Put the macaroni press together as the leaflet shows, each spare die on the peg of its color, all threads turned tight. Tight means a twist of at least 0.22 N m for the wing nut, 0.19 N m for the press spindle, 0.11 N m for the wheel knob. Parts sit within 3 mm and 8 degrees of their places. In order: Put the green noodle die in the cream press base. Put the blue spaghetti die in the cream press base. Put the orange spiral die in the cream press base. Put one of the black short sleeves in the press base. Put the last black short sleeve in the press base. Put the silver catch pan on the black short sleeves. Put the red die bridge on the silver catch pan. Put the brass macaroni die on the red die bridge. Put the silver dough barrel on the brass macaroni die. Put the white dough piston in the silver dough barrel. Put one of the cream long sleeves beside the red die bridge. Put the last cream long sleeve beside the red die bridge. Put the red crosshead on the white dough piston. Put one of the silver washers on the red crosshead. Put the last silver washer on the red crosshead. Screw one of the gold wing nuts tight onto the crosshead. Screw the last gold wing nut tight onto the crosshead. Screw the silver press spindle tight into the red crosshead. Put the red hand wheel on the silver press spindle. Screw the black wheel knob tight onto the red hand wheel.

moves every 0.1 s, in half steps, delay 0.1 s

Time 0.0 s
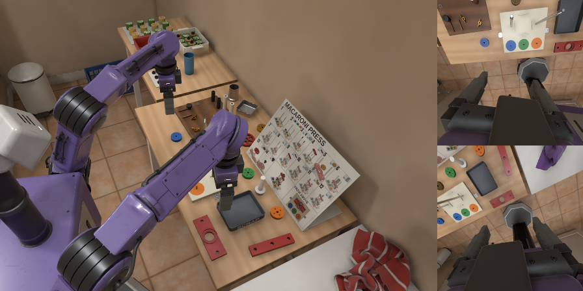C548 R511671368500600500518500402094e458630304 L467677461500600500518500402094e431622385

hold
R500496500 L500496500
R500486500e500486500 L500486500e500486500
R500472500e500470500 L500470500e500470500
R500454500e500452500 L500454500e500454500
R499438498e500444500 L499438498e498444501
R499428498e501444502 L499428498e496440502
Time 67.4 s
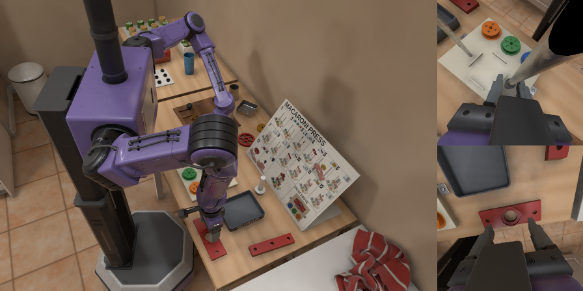C548 R505749381500600500543500410075e504614358 L497749471464576447418500557032e480655554

L523450540
L533428573500498500500
L535422599500494500500
L531426621500492500500
L528432634500490500500
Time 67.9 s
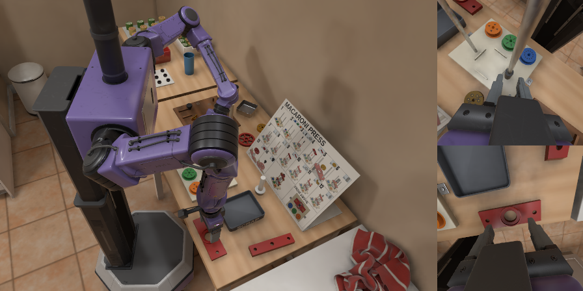C548 R505749381500600500543500410075e504614358 L501741479464577446417500556032e473651559

L525438640501488502500
L522442644501488502500
L523448646501488502500
L522454648501488502508
L523464650501488502500
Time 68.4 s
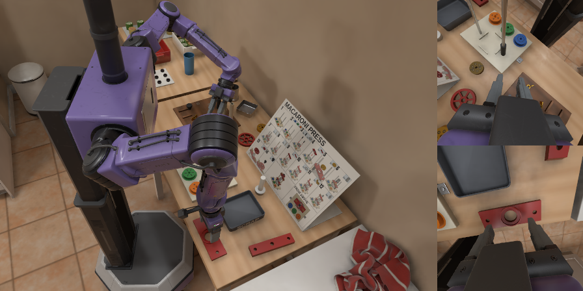C548 R505749381500600500543500410075e504614358 L506728505469577444413500549032e453651566

L523474654501486502500
L524484656500486500500
L524494656500486500500
L524506656500486500500
L524520652503488501500
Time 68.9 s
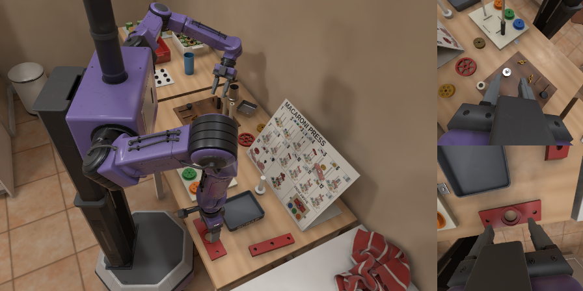C548 R505749381500600500543500410075e504614358 L511723534474576441409500541040e446653567

L523550637503488501500
Re500498500 L518580614e581502483
L512598577502494499500
L508598546
L503572519
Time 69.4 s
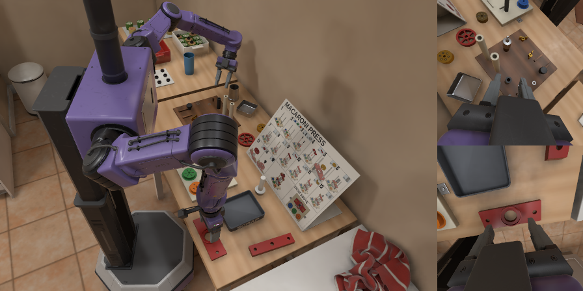C548 R505749381500600500543500410075e504614358 L515733559478576439406499534040e458652564

L501542506
hold
L500506500
hold
hold
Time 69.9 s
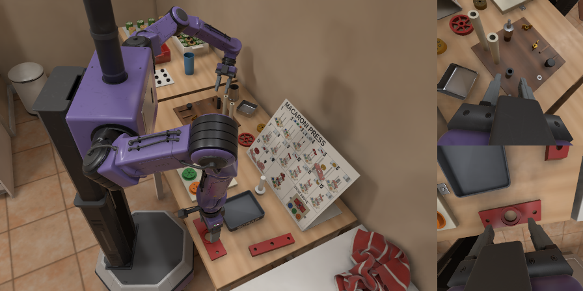C548 R505749381500600500543500410075e504614358 L515742561478577439406500534040e464654563

hold
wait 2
L495516487
L493532474
L491540469
L492536471500498500500
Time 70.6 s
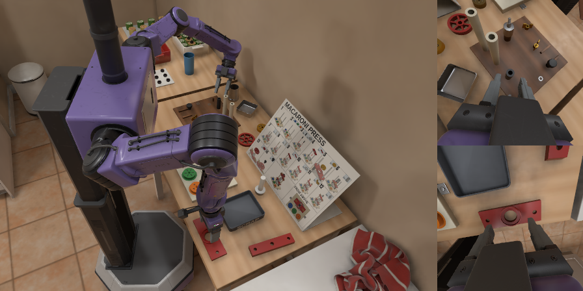C548 R505749381500600500543500410075e504614358 L515744560478577440406500534040e464655563

L493528477
L493524481
L494524483
L494522483
L495516487
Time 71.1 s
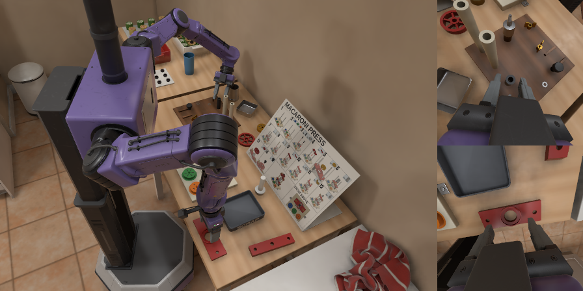C548 R505749381500600500543500410075e504614358 L513750555479577440406500533040e464656562

hold
hold
hold
hold
L500500500500500500460
hold
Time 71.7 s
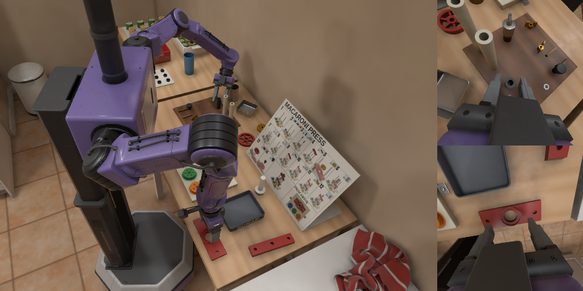C548 R505749381500600500543500410075e504614358 L513752554479577440406500533040e464656562

hold
hold
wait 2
L500468500
L501434497
L498396487500502500500
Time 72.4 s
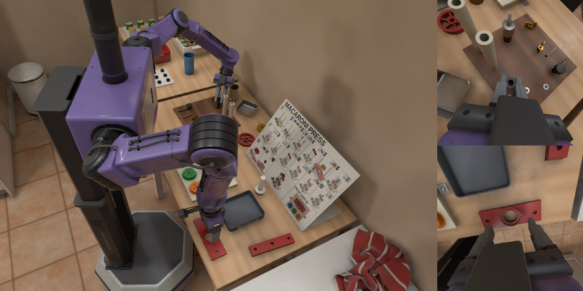C548 R505749381500600500543500410075e504614358 L513750554479577440405500533019e464656562

L492376471
L486376442500504500500
L479388416498506501500
L475408389498508501500
L471428373498510501500
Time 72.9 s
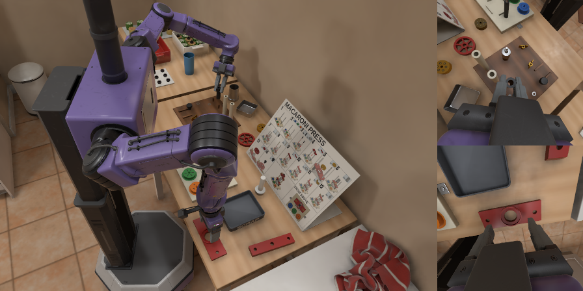C548 R505749381500600500543500410075e504614358 L511729545478577440406500534019e448653566

L468440364498510501500
L468446359498510501500
L469446356498510501500
L473448356498510501500
L478448356498510501500
